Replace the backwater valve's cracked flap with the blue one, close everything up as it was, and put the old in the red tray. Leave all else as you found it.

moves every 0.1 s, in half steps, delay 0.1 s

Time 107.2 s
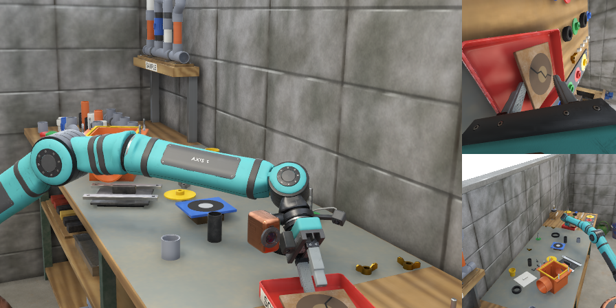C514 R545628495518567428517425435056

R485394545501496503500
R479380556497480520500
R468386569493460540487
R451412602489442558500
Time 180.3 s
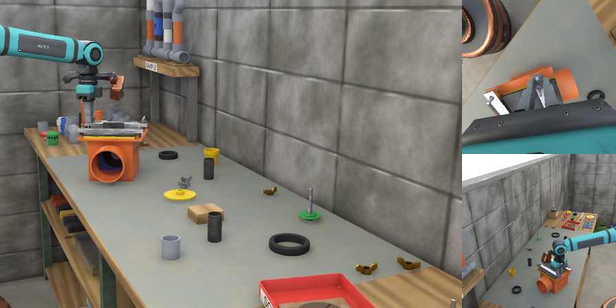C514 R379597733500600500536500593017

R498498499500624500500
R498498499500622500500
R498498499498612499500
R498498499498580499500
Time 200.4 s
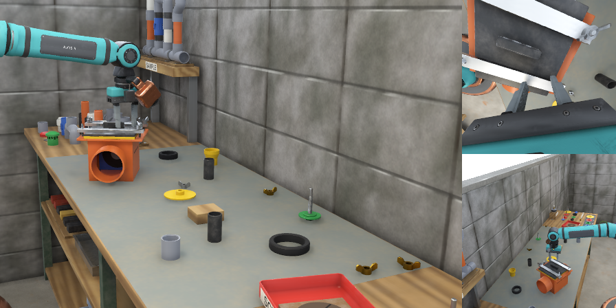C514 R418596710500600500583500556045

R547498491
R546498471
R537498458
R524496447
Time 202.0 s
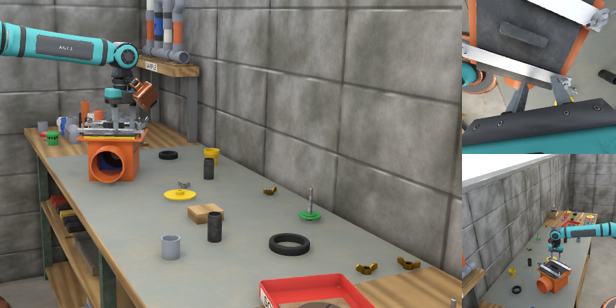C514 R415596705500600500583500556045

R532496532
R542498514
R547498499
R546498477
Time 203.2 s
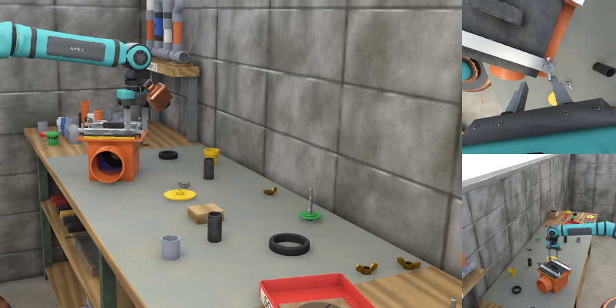C514 R424596697500600500583500556046

R449498512
R453498533
R463496542
R477498549
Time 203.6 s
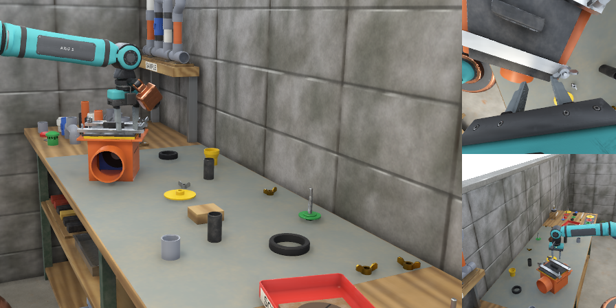C514 R416596701500600500583500556046

R493498552
R512498546
R526496536
R538498519
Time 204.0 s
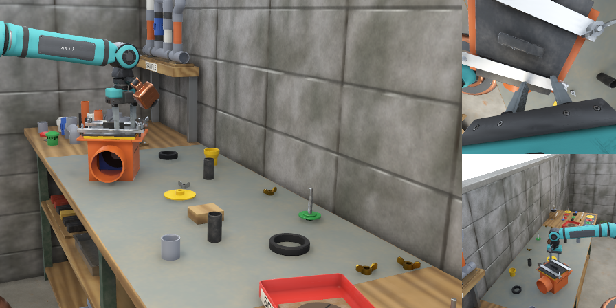C514 R417596709500600499583500556045

R544498506
R545498486
R540498469
R525496470
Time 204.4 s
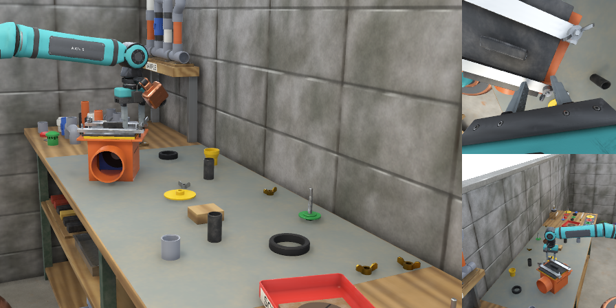C514 R424596709500600500583500556045

hold
R503496492
hold
hold
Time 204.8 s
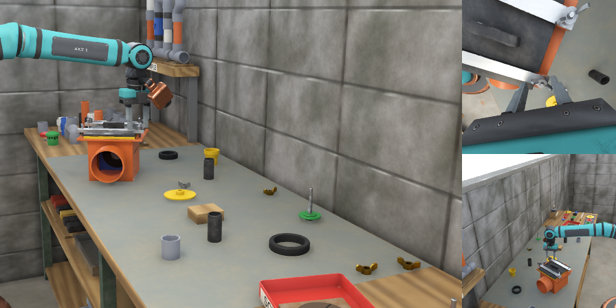C514 R426596707500600500583500556046

hold
R499474497
R506452494500498500490
R532438479500488500500
R567444464500478500500
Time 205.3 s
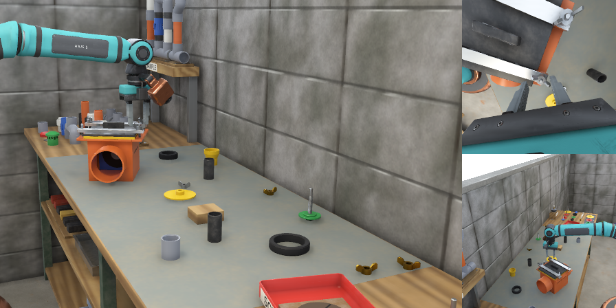C514 R427590706500600500582500557036

R606462443500468500500
R631486432500462500500
R639518427500458500500
R631550430500456500500
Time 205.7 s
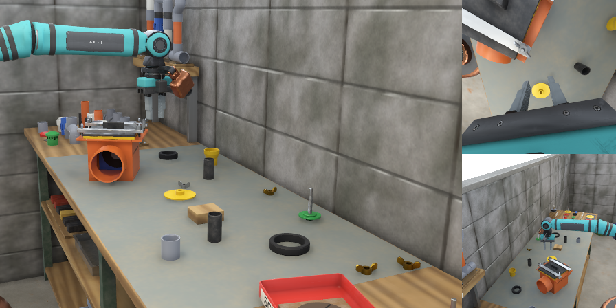C514 R450588694499600500566500575036

R608590442501456498500
R582622456501456498500
R554646472501458498500
R534656482501458498500
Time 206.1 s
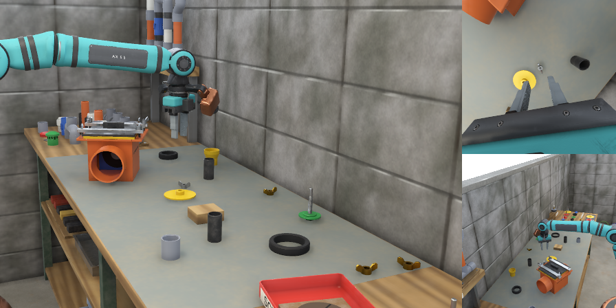C514 R464605688499600500547500588036

R516642491501464498500
R504616493501472498500
R499582496501482498500
R499554497
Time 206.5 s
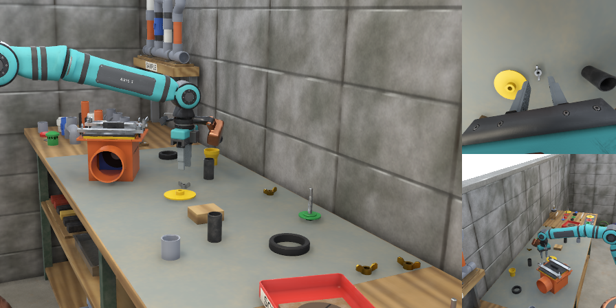C514 R466627687500600500530500595036

R499530497
R499512497500500500500
hold
hold
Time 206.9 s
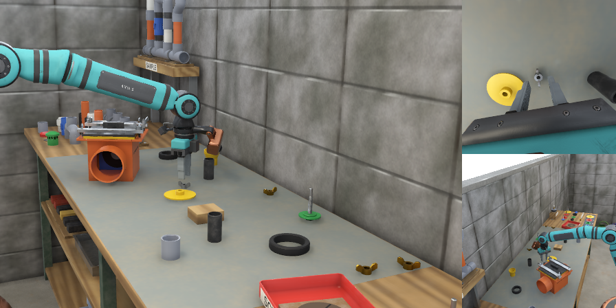C514 R466631687500600500529500596036

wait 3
R498516499500514500500
R497534497500524500500
R497546497500522500500
R497540497
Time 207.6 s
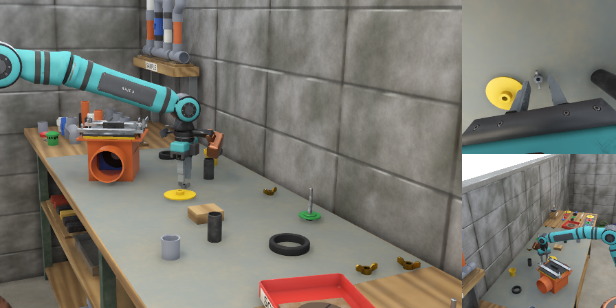C514 R466636687500600500538500592036

R499526497
hold
hold
hold
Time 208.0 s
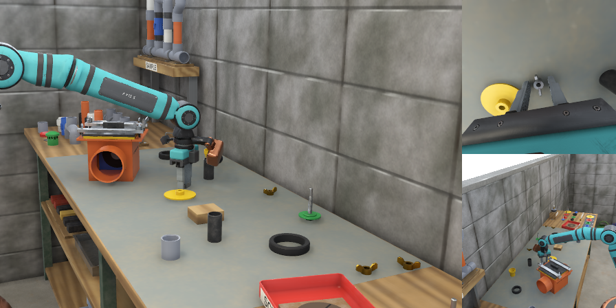C514 R466640687500600500540500592036

R496496499500500500464
hold
hold
hold
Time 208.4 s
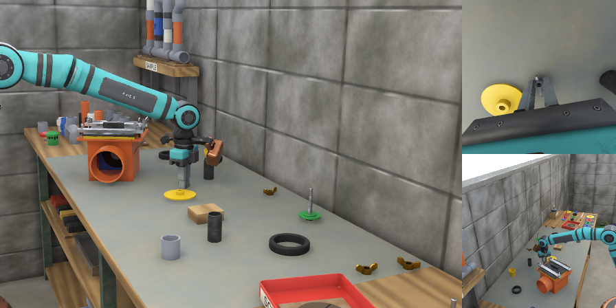C514 R466639687500600500540500592017

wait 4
R499474497
R499448497500498500500
R496402499500482500500
R494368500500464500500
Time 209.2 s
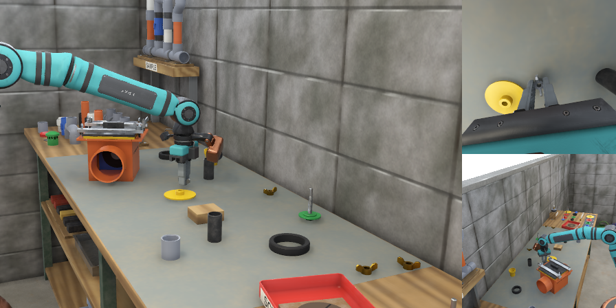C514 R465630687500600500535500594017

R482344502500448500500
R468338506500442500500
R446342511500442500500
R425354515500442500500
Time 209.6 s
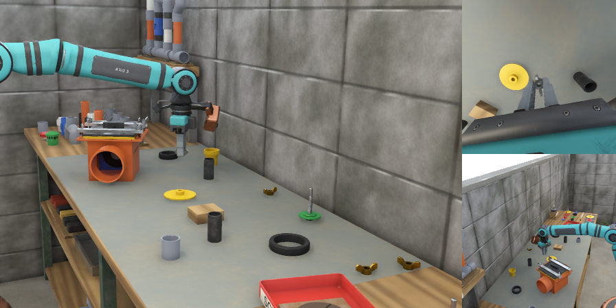C514 R460603688500600500502500600017

R400372521500442500500
R380392525500440500500
R361418529500440500500
R350442532502440501500
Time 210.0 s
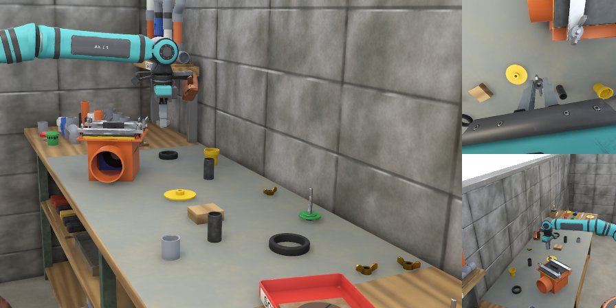C514 R439586693501600500467501594017

R343466534501442503500
R339482534501442503500
R336492535499442502500
R336496535500440500500
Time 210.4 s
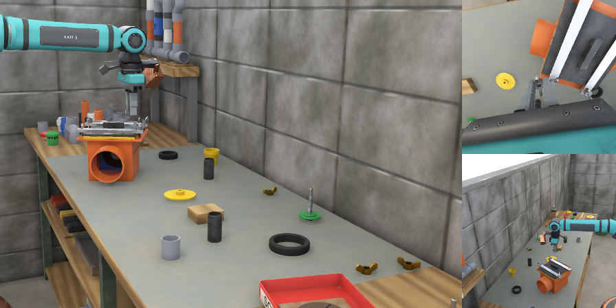C514 R416583698500600500440501580017

R336498535502440501500
R340500535501442503500
R361506529501452503500
R390512524499462502500
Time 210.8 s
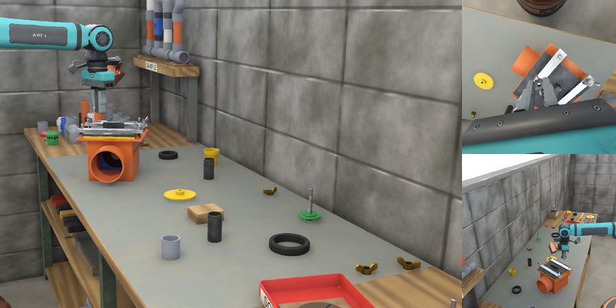C514 R389583704501600500417501556017

R428520514
R458524507502490501500
R480518502
hold
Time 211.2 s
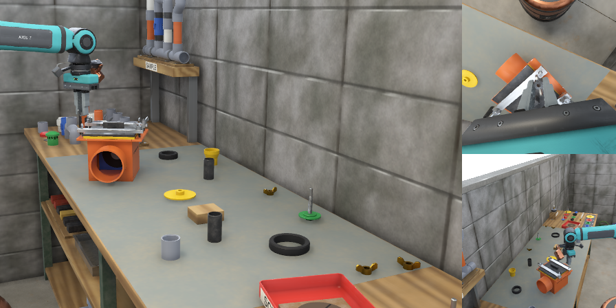C514 R380587706500600500412500547017

R496500499500500500500
hold
hold
hold
hold
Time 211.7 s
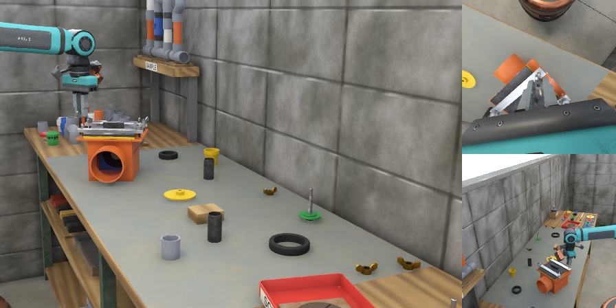C514 R380587706500600500412500547017

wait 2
R499512497
R499524497
R499534497
R497532497
R497522497
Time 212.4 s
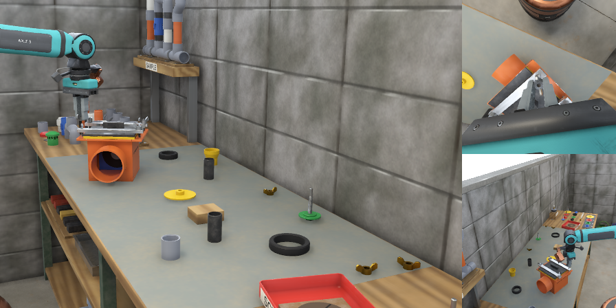C514 R380592706500600500412500547017

hold
hold
hold
hold
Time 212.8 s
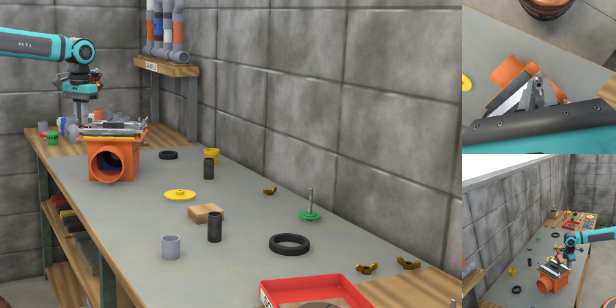C514 R380593706500600500412500547017

R499506497
R499516497500506500500
R498516499500538500500
R498508499500574500500
R498502499500604500500
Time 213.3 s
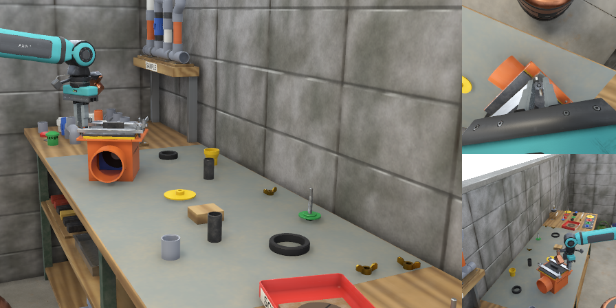C514 R380595706500600500422500562017

R499502497500618500500
R499502497500620500500
R499502497500612500529
R499502497500580500500
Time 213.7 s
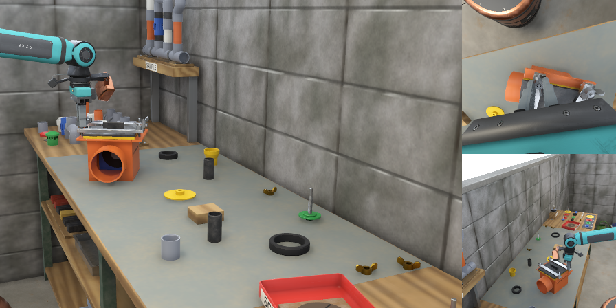C514 R380595706500600500470500596018

hold
R496496499
R496496499500496500500
R498494499500462500500
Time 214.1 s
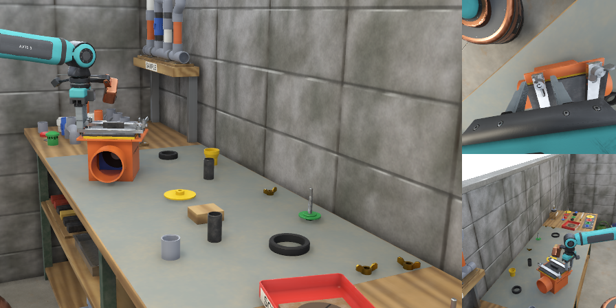C514 R380596706500600500497500600046

R504492499500424500500
R525492506500396500500
R547494510500392500500
R554498501500422500500
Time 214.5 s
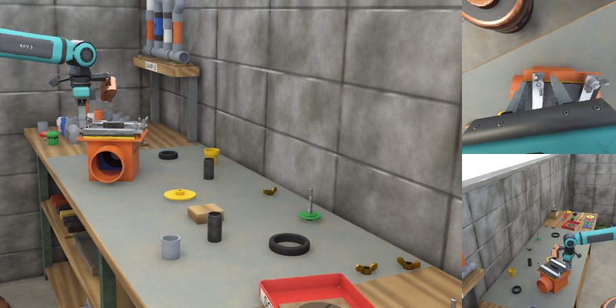C514 R382595707500600500455500589046

R548498489500458500500
R534496474
R525496464
R508496456
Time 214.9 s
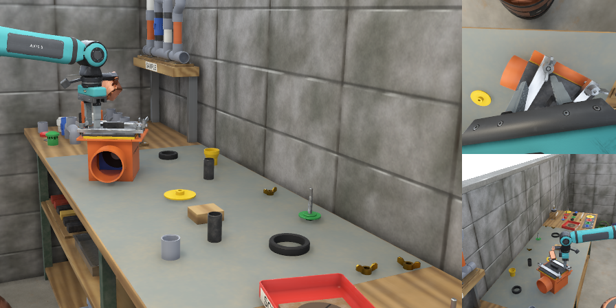C514 R390595704500600499433500574046

R495498452
R478498452
R466498457
R456496466
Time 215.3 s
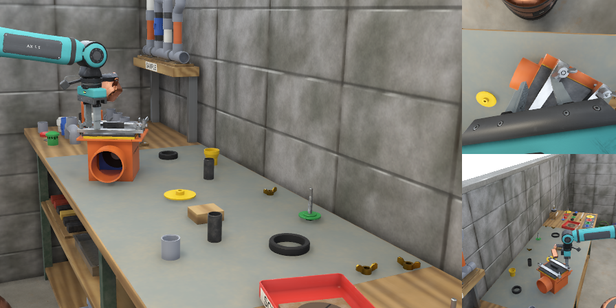C514 R389595698500600500433500575046

R451498477
R453498495
R459498509
R473498512
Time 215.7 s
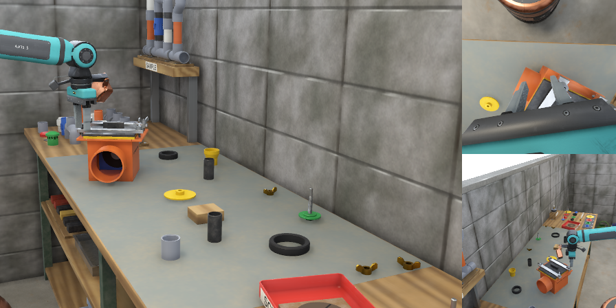C514 R381595695500600499434501575045

hold
hold
hold
hold
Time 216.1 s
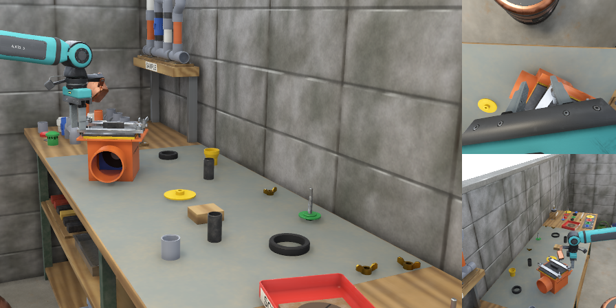C514 R379595696500600499433501575045

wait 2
R489498509
R482498521
R486498535
R500498542
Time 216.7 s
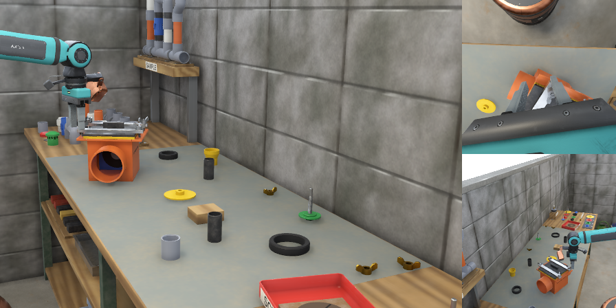C514 R377595699500600499433501575045

R520498541
R531498538
R539498528
R544498519
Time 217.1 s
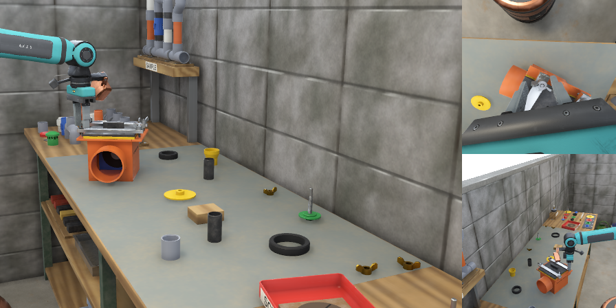C514 R383595706500600499433500575046

R544498502
R540496488
R532498473
R525498464
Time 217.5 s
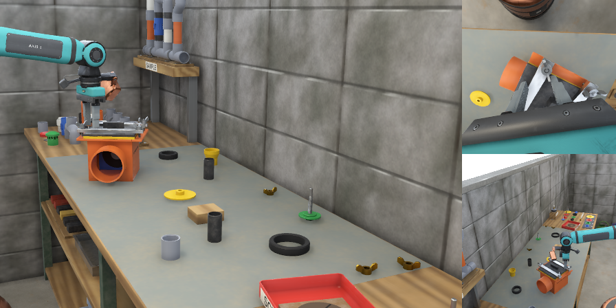C514 R389595706500600499433500575046

R510498457
R497498453
R480498453
R468498458
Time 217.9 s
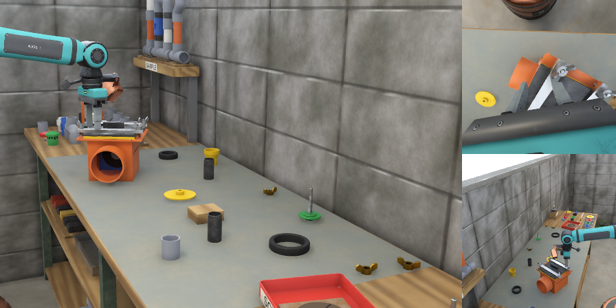C514 R390596699500600500434500575046

R457496464
R451498475
R453496490
R456498506
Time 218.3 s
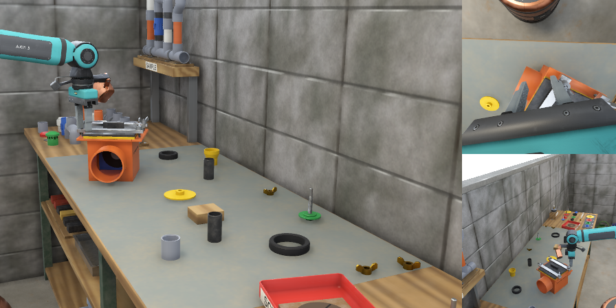C514 R382595694500600500433500575045

R461498521
R469498530
R483498539
R498498544
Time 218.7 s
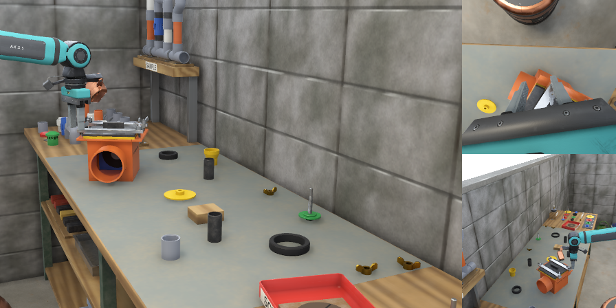C514 R377595699500600499433501575045

R517498544
R529498539
R538498532
R543498523
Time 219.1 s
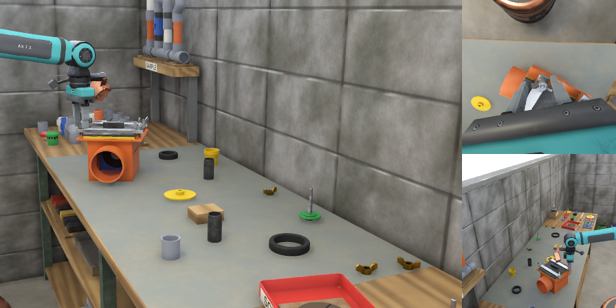C514 R382595706500600499433500575046

R544498508
R543498491
R536498476
R528498467
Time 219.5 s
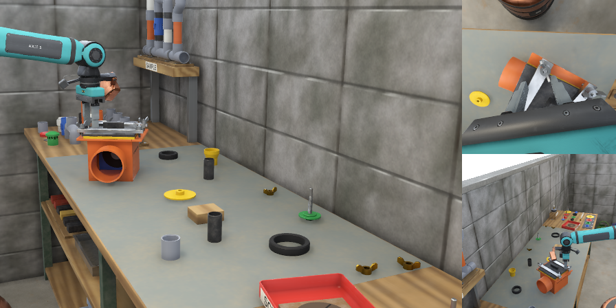C514 R389596705500600500433500575046

R514498458
R501496454
R482496452
R470498456
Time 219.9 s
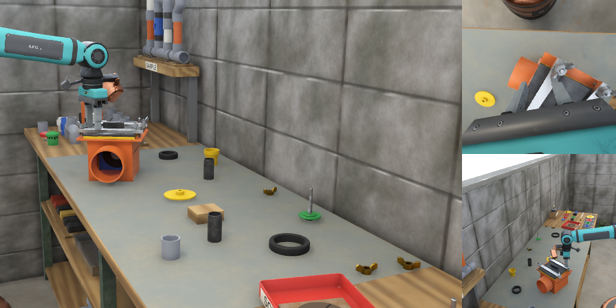C514 R390596698500600500434500575046

R460498463
R453498469
R452496486
R453498501
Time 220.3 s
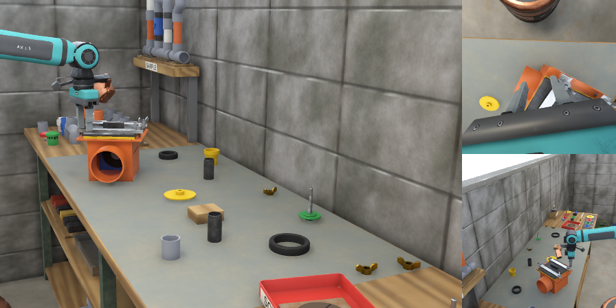C514 R383596694500600500433500575045

R460498518
R467498529
R481498538
R494498542
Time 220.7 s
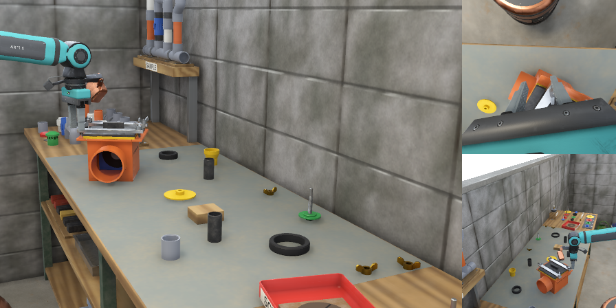C514 R378596698500600499433501575045

R511498542
R525498540
R537498536
R542498527
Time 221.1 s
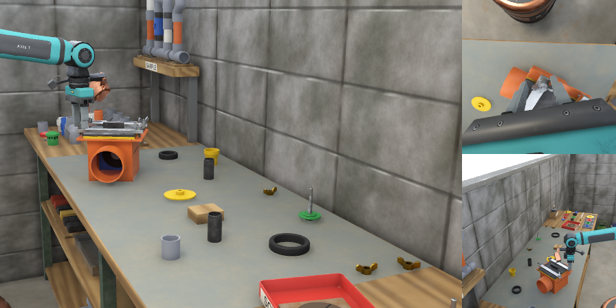C514 R381596705500600499433501575046

R545498511
R542498495
R538498481
R531498470
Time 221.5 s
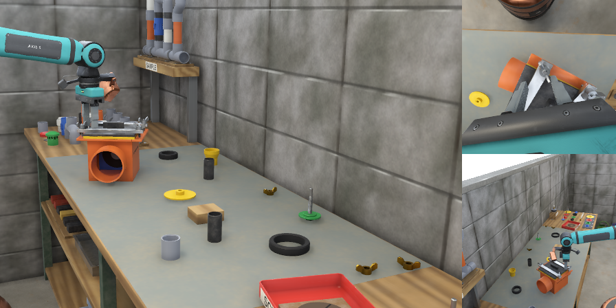C514 R388596706500600499433500575046

R518498460
R505498453
R487496451
R473496455
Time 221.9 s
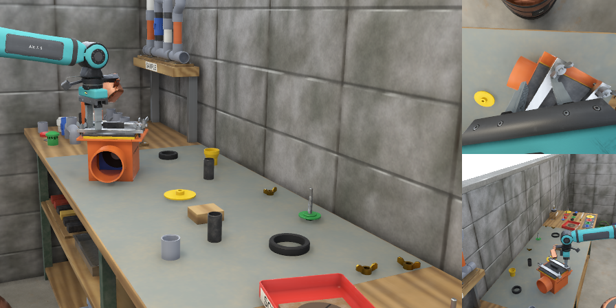C514 R390596699500600500434500575046

R463496460
R456498468
R453498482
R452498499
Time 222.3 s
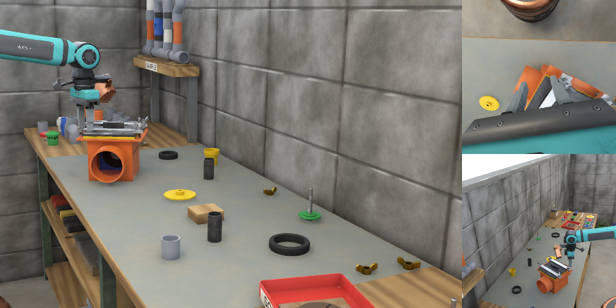C514 R384596694500600500433500575045

R458498513
R464498526
R476498534
R490498541
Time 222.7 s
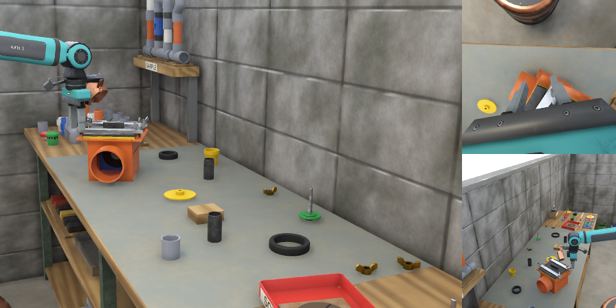C514 R378596699500600499433501575045

R509498541
R521498539502494501500
R516500529502462501500
R502500520502422501500
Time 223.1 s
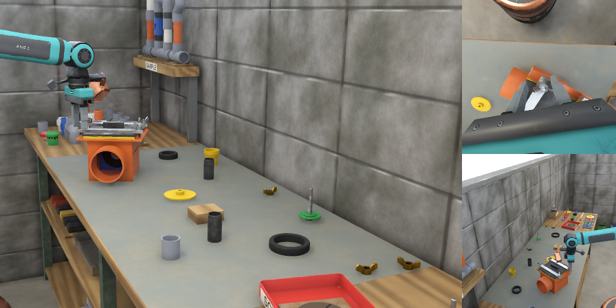C514 R380596705500600500425500566046

R495498509501388498500
R495498503501370498500
R496498499500364500500
R499498497500364500500
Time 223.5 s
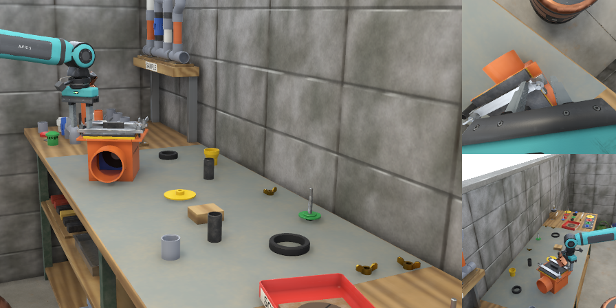C514 R379596706501600500400501508046

R499498497500396500500
R499498497500440500460
R499498497499478502460
R498498499499496502462
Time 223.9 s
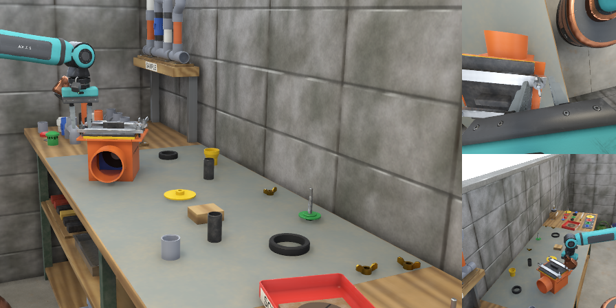C514 R380596706500600500407500463018

hold
hold
hold
hold
R499496497500538500500
